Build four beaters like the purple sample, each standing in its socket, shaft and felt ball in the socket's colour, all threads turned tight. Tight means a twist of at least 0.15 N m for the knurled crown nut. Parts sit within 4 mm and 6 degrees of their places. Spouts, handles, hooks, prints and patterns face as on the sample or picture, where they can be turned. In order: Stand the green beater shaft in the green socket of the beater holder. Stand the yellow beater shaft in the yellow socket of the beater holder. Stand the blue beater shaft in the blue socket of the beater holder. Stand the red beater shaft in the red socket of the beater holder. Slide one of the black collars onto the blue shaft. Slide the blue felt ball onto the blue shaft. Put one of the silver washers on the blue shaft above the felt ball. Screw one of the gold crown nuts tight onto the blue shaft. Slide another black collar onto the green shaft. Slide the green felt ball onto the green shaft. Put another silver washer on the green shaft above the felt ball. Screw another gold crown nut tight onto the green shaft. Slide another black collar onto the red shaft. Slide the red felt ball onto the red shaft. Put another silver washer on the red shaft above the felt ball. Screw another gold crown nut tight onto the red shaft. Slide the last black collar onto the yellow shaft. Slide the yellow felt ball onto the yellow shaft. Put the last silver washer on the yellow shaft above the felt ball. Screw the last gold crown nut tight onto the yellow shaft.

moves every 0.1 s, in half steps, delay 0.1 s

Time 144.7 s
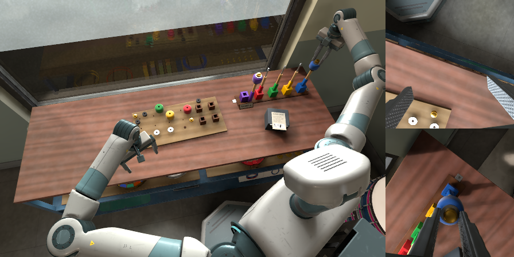C560 R675729488500600500583500444031e684677405 L446733344500600500422500437128e418672264

R502496496500348500500
R500496496500348500500
R500498496500346500500
R499498497500346500500
R499498497499346502500
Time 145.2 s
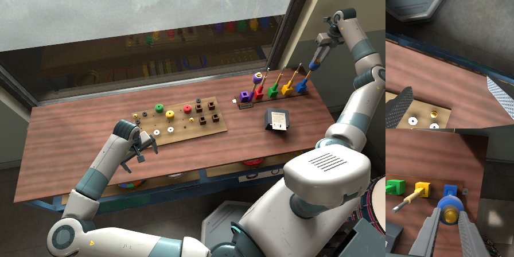C560 R675729488501600500594500534031e685676405 L446733344500600500422500437128e418672264

R499496497499348502500
R499496497499348502500
R500496496500348500500
R500496496502346501500
R500496496502346501500
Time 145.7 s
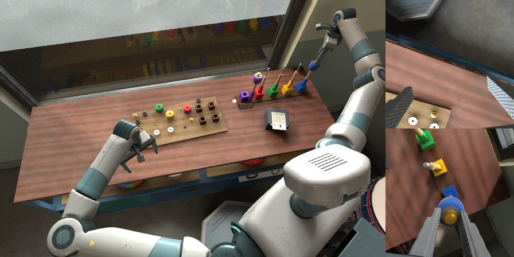C560 R675729488500600500518500598031e685676405 L446733344500600500422500437128e418672264

R500496496500348500500
R499498497500348500500
R499498497500348500500
R499498497500346500500
R499496497500346500500
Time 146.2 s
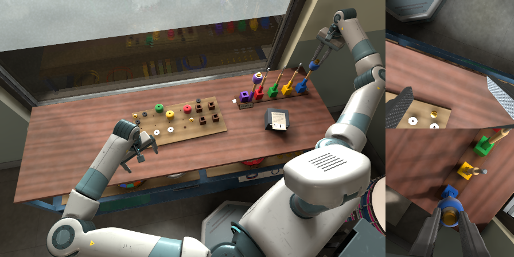C560 R675729488500600500424500565031e685676405 L446733344500600500422500437128e418672264

R502496496500354500500
R502496496500394500500
R500496496500440500500
R499498497
R499498497500492500469
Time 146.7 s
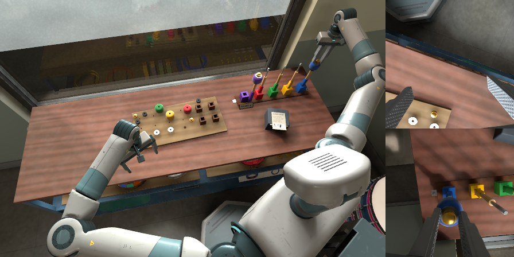C560 R675729488500600500400500504031e685676405 L446733344500600500422500437128e418672264

hold
hold
hold
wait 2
R500496496501544498500
R500496496501586498500
